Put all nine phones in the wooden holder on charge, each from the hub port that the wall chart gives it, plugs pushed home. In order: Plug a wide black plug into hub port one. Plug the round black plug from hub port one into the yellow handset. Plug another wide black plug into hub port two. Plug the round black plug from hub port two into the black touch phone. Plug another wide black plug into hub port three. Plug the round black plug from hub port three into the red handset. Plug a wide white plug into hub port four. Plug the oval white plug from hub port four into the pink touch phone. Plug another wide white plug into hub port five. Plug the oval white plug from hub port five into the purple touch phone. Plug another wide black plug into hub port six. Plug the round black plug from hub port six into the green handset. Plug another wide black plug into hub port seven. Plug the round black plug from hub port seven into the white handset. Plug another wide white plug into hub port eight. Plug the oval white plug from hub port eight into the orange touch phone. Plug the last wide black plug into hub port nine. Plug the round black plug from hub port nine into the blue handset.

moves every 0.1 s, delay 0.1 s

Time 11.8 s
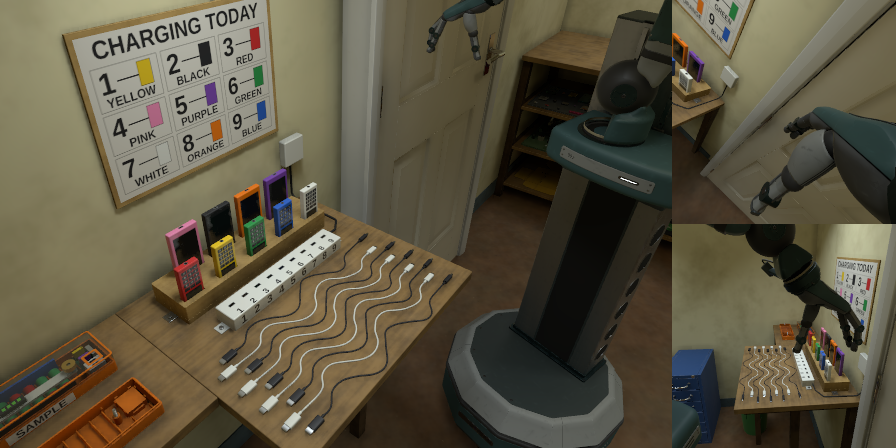C536 R576592552500600500415500553096t515488623i521606624m504606625e674513496

hold
B505500505
B516500519
B531501537
R497501497 B545502553
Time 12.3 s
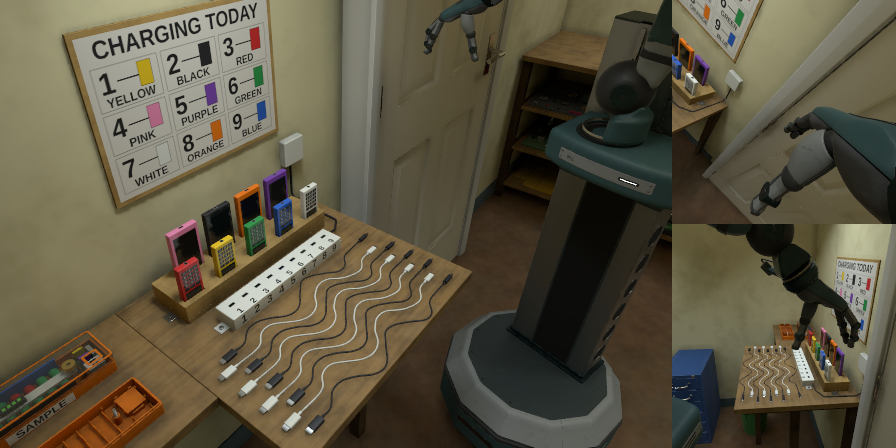C536 R572592547500600500413500550096t515488623i521606624m504606625e673513495

B554503562
B557503566
B555503564
B548503556
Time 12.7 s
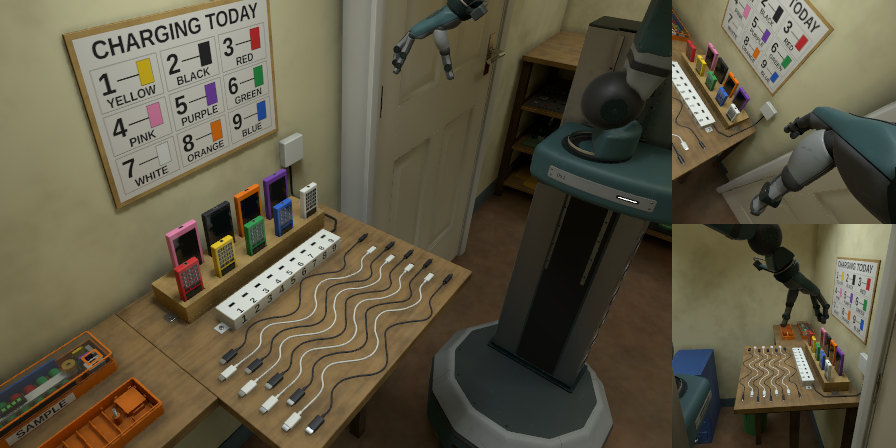C536 R550592513500600500406500533096t515488623i521606624m504606625e660513481

B537502543
B522501523
B509500511
R501499502 B502500514
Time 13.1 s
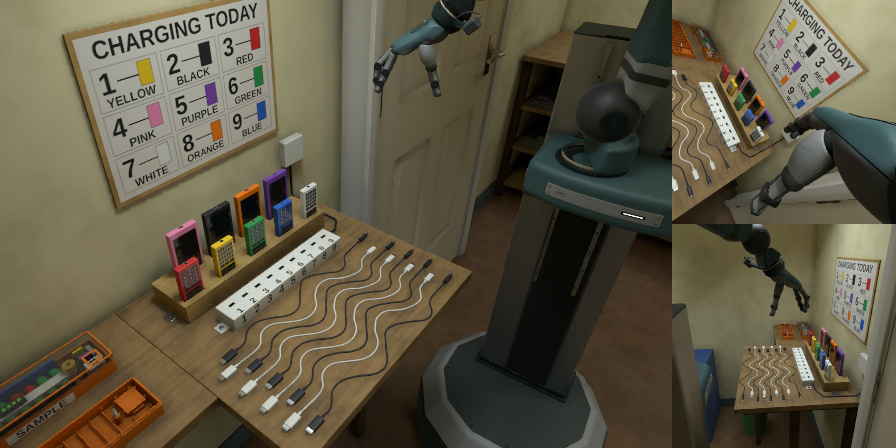C536 R541592490500600500403500523096t515488623i521606624m504606625e652513469

B504501530
B508501547
R499500497 B510501559
B511501566
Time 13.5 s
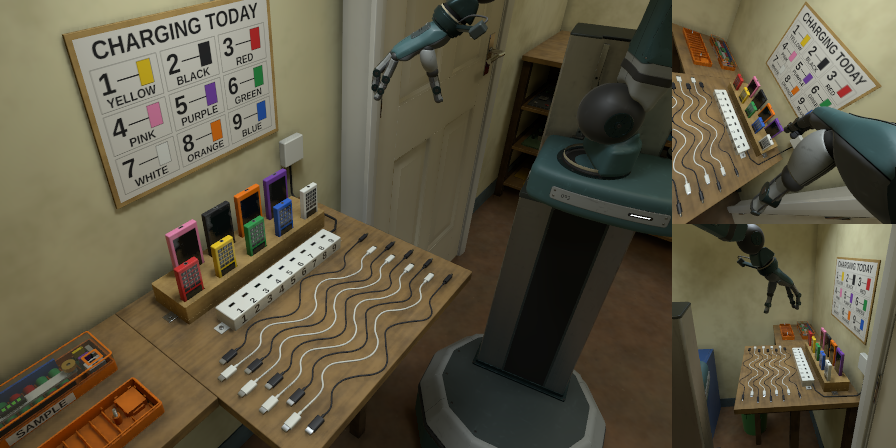C536 R540592478500600500401500513096t515488623i521606624m504606625e653513468

B512501569
B512501567
B510501560
B508501549
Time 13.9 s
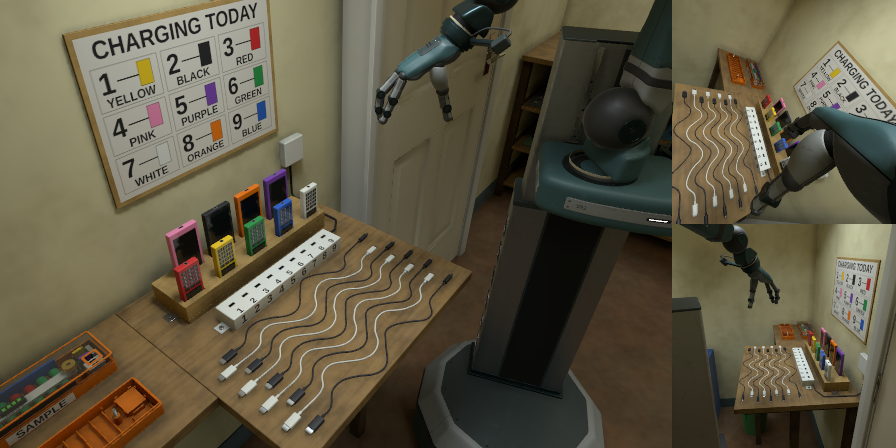C536 R541592454500600500400500493096t515488623i521606624m504606625e653513466

B506501533
B503501516
R499501500
hold
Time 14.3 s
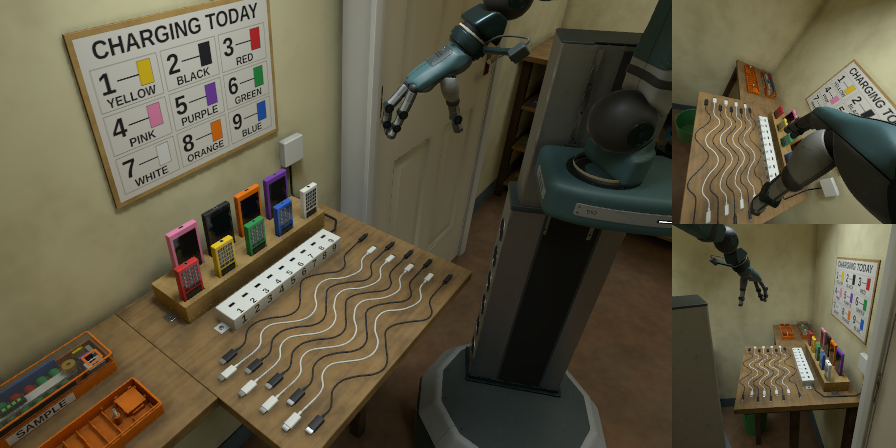C536 R543592443500600500401500485096t515488623i521606624m504606625e654513465

R500500501
hold
hold
hold
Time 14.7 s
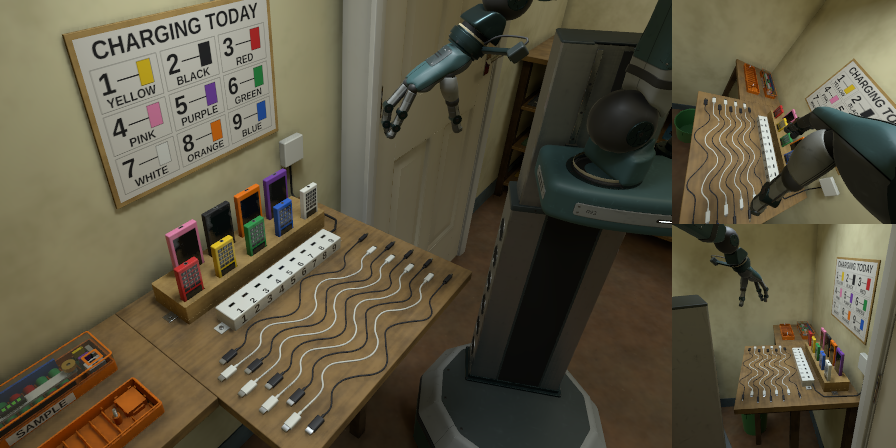C536 R543592444500600500401500485096t515488623i521606624m504606625e654513465

B500500500
Ri498500500m500487500
Ri496500500m500461491
Ri495500500m501443468
Rm502453453
Ri498500500m502476459
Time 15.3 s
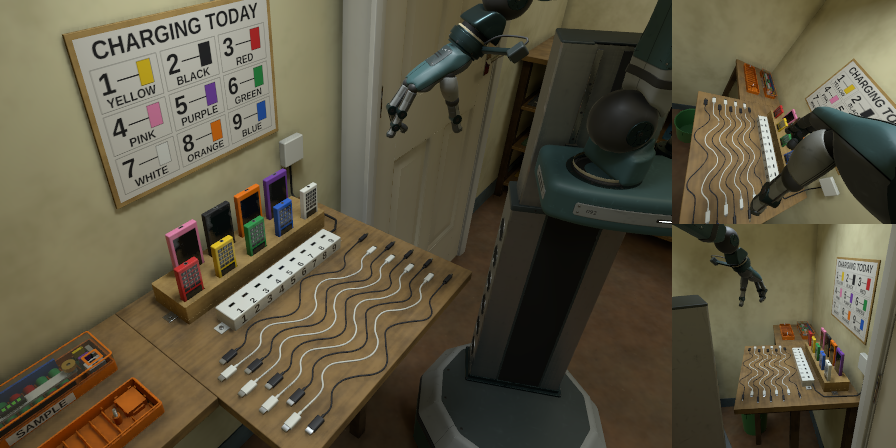C536 R543592444500600500401500485083t515488623i518606624m504568616e654513465

hold
hold
hold
R484502496498503501500t500509501i499491501
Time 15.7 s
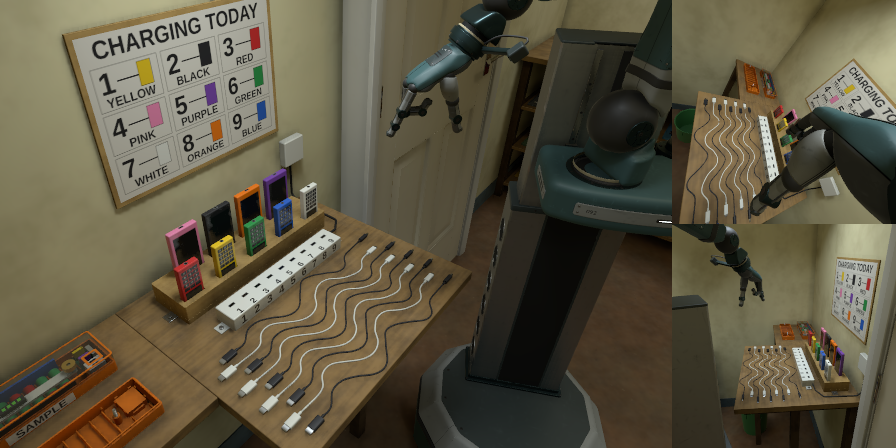C536 R543592444500600500401500485072t515488623i516605624m506544575e654513465

R466504491495506501500t500511501i499489501
R451508487493508501500t500514501i500487501
R445510485492509502500t500511497i500487492
R444514484491509503500t500511490i500487486
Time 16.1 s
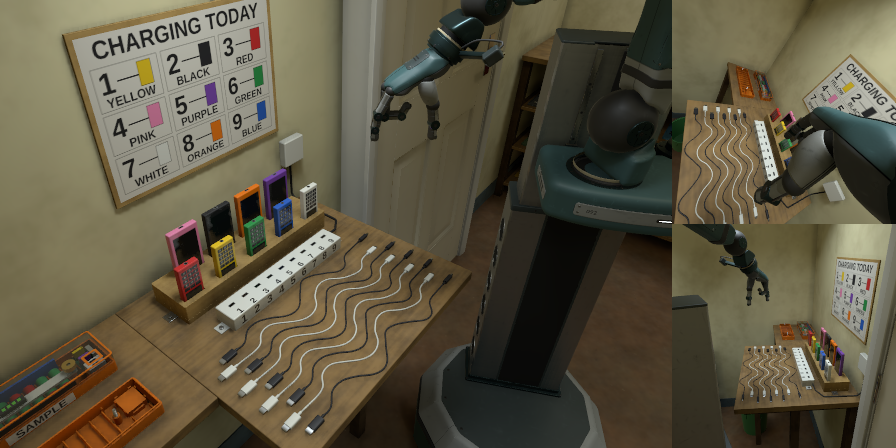C536 R530594441499600494400499492055t515499624i515594625m506544575e642512463

R444517483491509503500t501513483i501488483
R444521483491509503500i501491489
R445525484490509503500t501511491i502490496
R448529484490509504500t500508498i500497500
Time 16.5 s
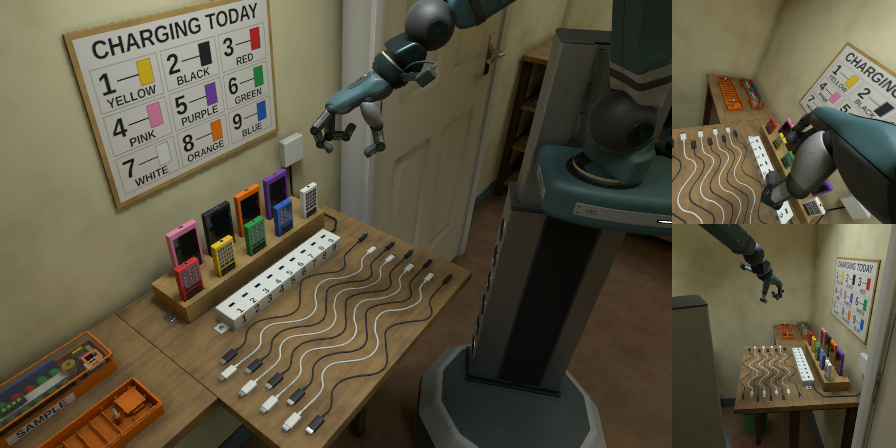C536 R507601433495598482400496505031t517514610i516577609m506544575e617514459

R450532484490509504500t500506498i501496498m500500498
R453535484490509503500t500503499i500497499m500500499
R455539484490509503500
R457542485490509503500t500501500i500498501m500500501
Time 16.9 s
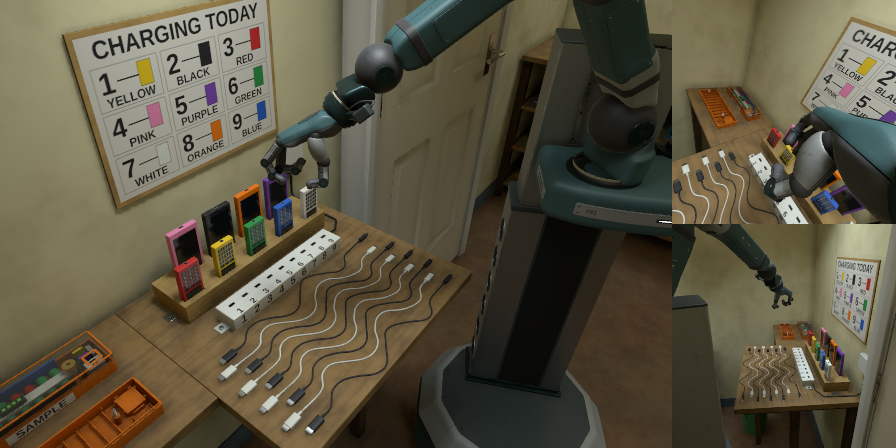C536 R485614426489595469402495519020t517522607i517571607m506544573e595523454

R460544485490509503500t500502500i500500501
R465544487490508502500t500507498i501493498m500500499
R471542488491507502500t500502500i500499500m500500501
R478535491493506502500t501504499i501495498m500500499
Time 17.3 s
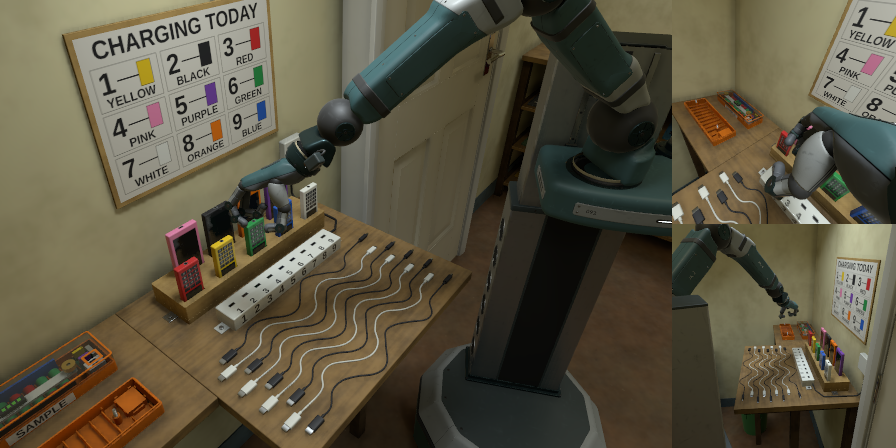C536 R470629420483590459405496530017t517524606i517569608m506544574e577538450

R484526494494504502500t500498501i499503501m500500501
R489518496496503502500
R493513497497502501500
R496507499
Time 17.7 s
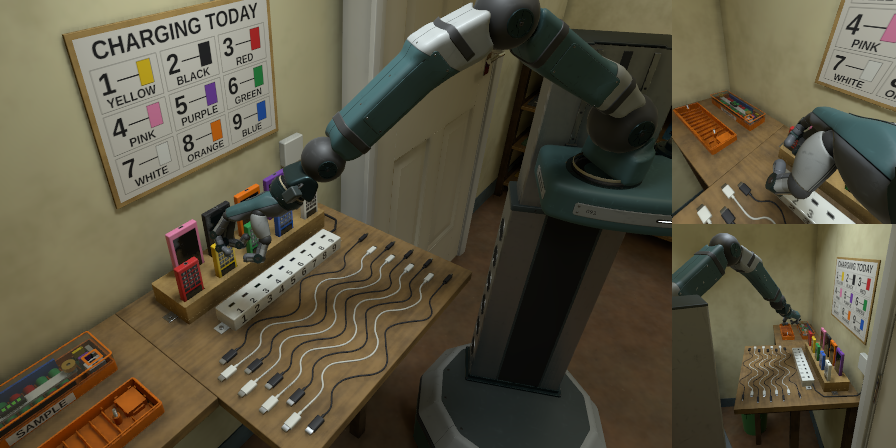C536 R461643415478585452407497537014t517526606i517567607m506543574e569548447

hold
hold
hold
hold
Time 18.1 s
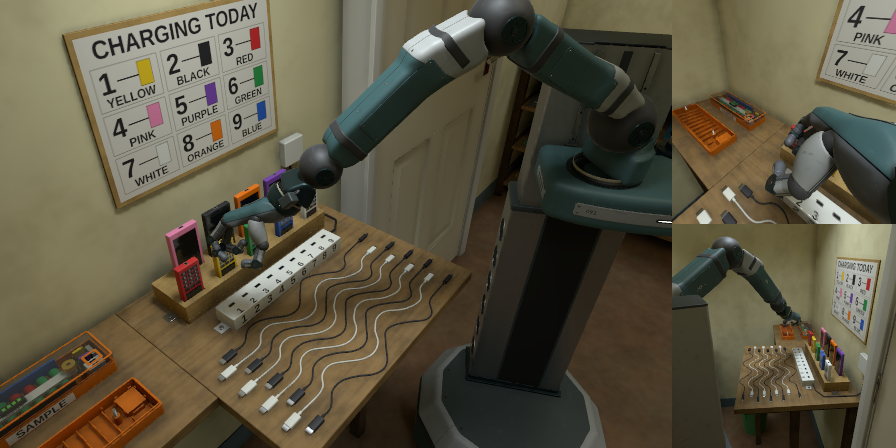C536 R460645415478584451408498539016t517525606i517569608m506543574e568550447

R500501500
R500504500e500504500
R500510500e500511500
R500518500e500518500
R500524500e499523500
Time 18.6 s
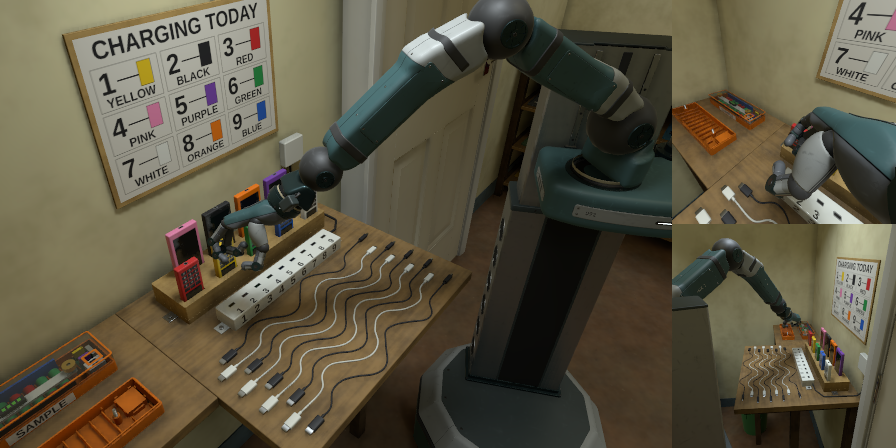C536 R460647415478584451408498538016t517525606i517569608m506543574e568552447

R500527500e498525500
R500525500e499523500
R500521500e500521500
R501520500e500521500
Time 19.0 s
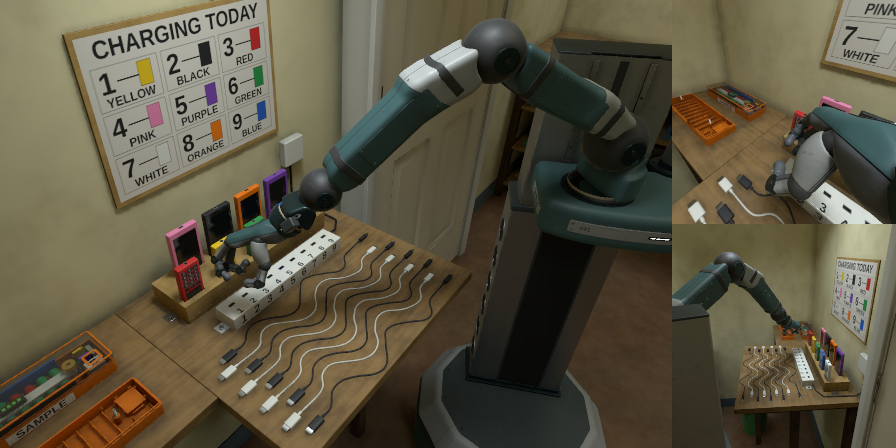C536 R460658415478584451408498538016t517525606i517569608m506543574e567562447

R501521500e500521500
R500520500e500521500
R500521500e500522500
R500519500e501521500
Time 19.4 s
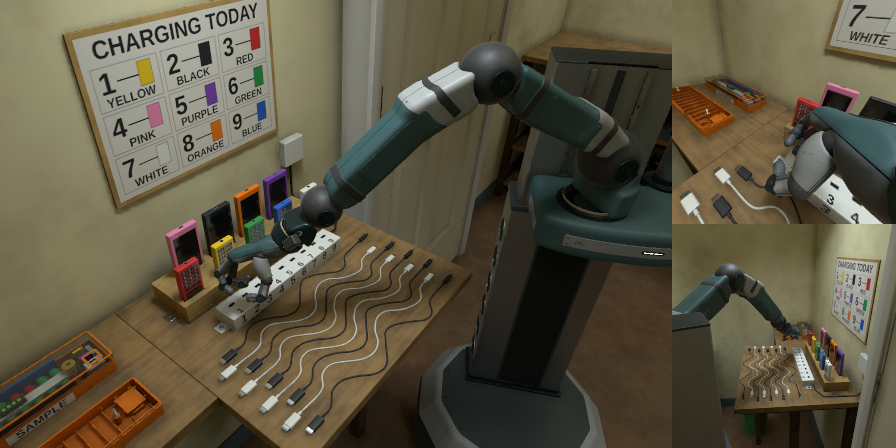C536 R460666415478584451408498538016t517525606i517569608m506543574e567571447

R500514500e502517500
hold
hold
hold
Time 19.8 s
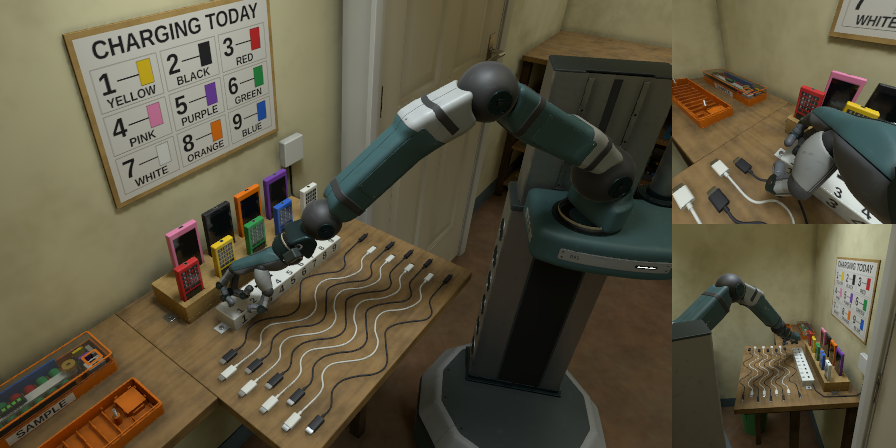C536 R460673415478584451408498538016t517525606i517569608m506543574e568578447

hold
hold
R498512489499500500500
R495523478497499500500
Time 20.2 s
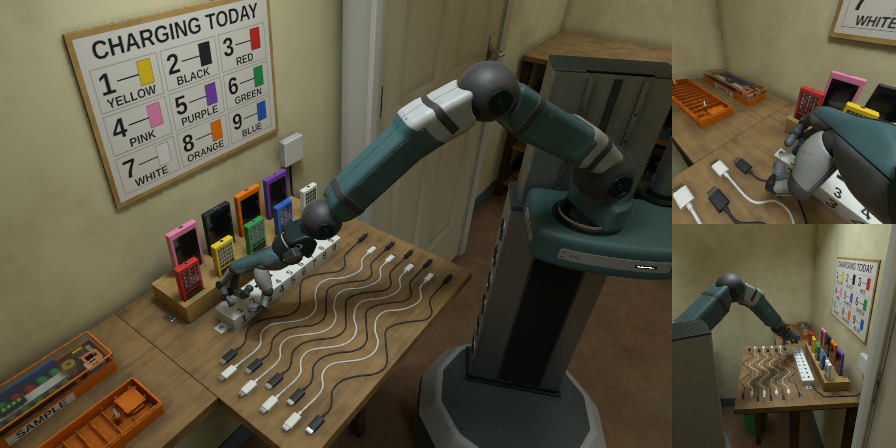C536 R460673415478584451408498538016t517525606i517569608m506543574e568577447

R494529474497499500500
R494527476497499500500
R496521480498499500500
R497516485499499500500
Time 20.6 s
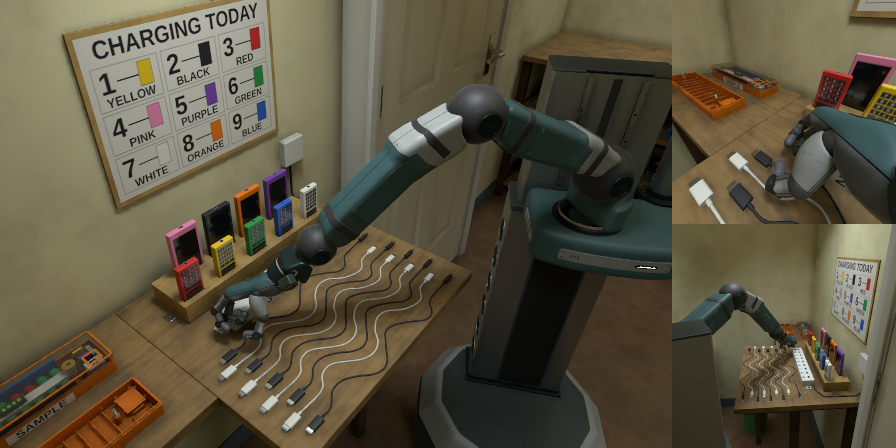C536 R457683405479582448407500537016t517525606i517569608m506543574e563587442

R497512490
R498509493
R499508496500500500500
R500506498
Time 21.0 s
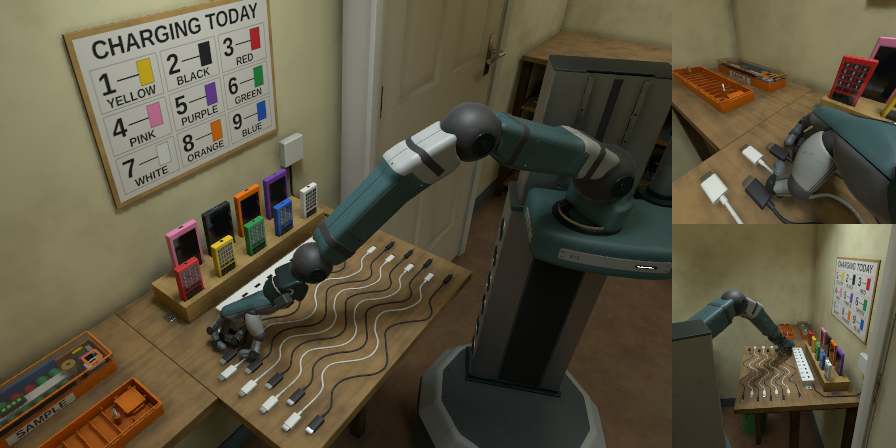C536 R456689400480582446407500536016t517525606i517569608m506543574e561593440

R500504500500500500500
hold
hold
Rt501505500i501495500
hold
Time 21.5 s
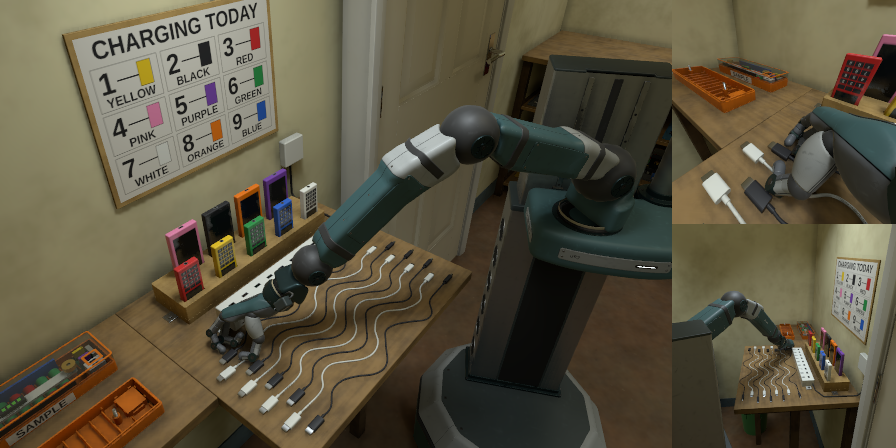C536 R456689400479582446407500536016t517525606i517569607m506543574e561593440

hold
Ri500496500
Ri500496501
Rt499498501i500496501
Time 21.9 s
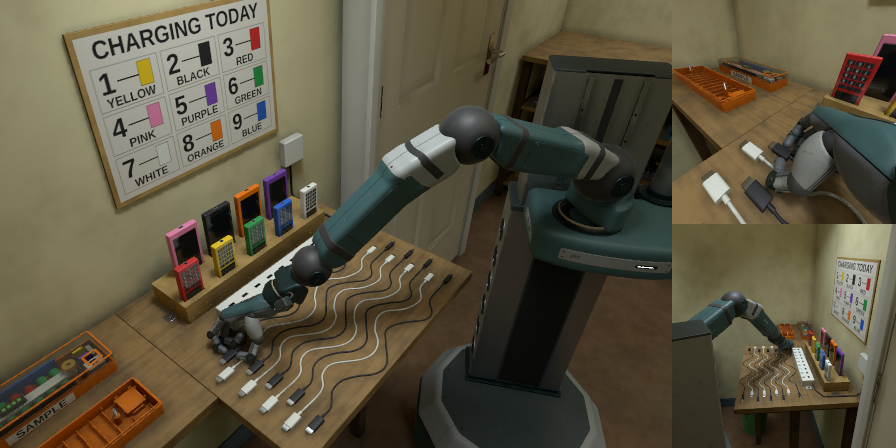C536 R456689400479582446407500536009t518529606i518564607m506543574e561594440

Rt498497500i500496500
Rt499497500i501495500
Ri501495500
Ri500496501
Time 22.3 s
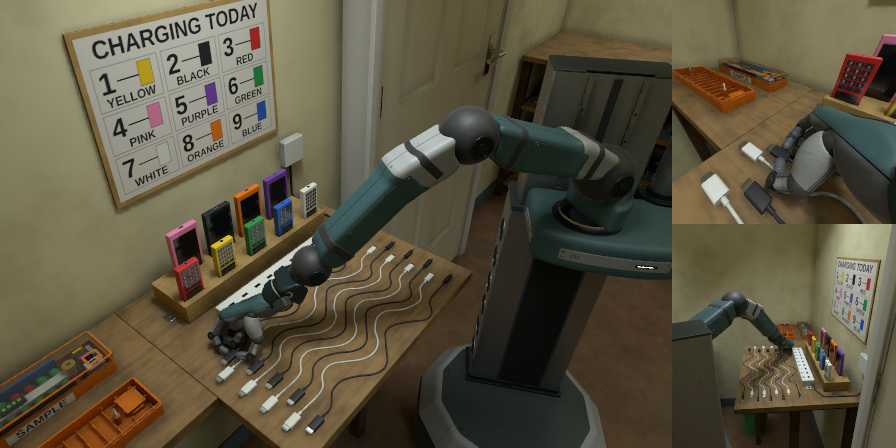C536 R456689400479582446407500536008t518528606i518559607m506543574e561594440

Rt499499501i499500500
Rt499503500i500498499m500500499
Rt500507498i501495497m500500497
Rt500508497i501493496
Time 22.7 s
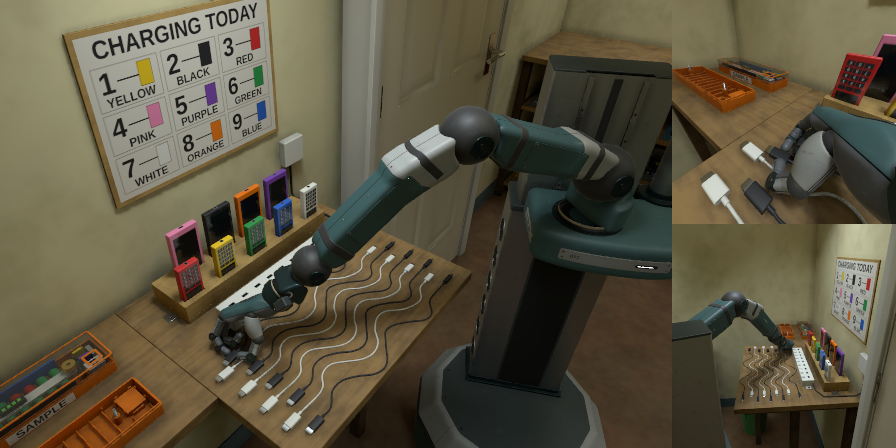C536 R456689400479582446407500536007t518528606i519557608m506543574e561594440

Rt500508497i501492496m500500497
Ri502491496m500500497
Rm500500497
Rt500507496i502490495m500500497
